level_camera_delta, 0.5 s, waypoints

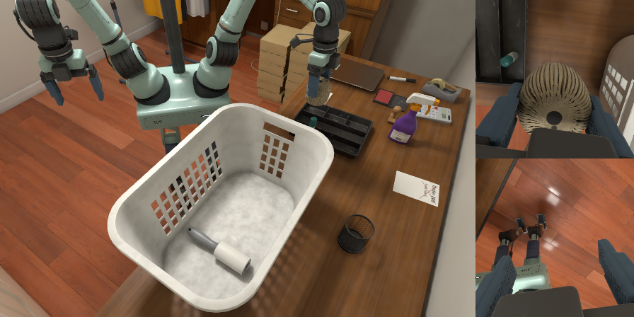R -425 482 652, 0 100 0, -98 0 -20, 94. L 253 540 780, 6 100 -6, -60 -1 -80, 71. Camera 865, 0 75 67, 100 0 0

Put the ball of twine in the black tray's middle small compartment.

R500500500 L620609640501471500490
